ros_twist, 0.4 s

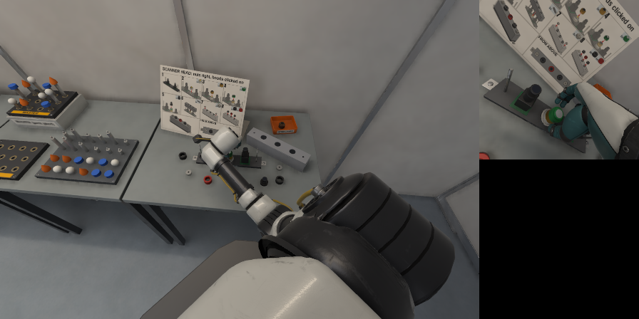R 481 -369 881, 0 -1 -100, 68 -73 0, 44, tips 15 17 124, 24 76 125, 6 76 126, -10 41 61, -22 39 56. Base. Head -41 53. Camera 47 -53 1539, 45 -40 -80, -66 -75 0

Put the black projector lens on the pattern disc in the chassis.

twist: {linear: {x: -0.022, y: -0.003, z: 0.076}, angular: {x: 0.00, y: 0.00, z: 0.00}}
gripper: {position: 0.044}
thumb: {thumb_x: 0.000, thumb_y: 0.000, thumb_z: 0.000}
index: {index_x: 0.000, index_y: 0.000, index_z: 0.000}
middle: {middle_x: 0.000, middle_y: 0.000, middle_z: 0.000}
ring: {ring_x: 0.000, ring_y: -0.001, ring_z: 0.008}
little: {little_x: 0.000, little_y: 0.000, little_z: 0.004}
cmd_vel: {linear: {x: 0.000, y: 0.000}, angular: {z: 0.000}}
head: {pan: 0.00, tilt: 0.00}
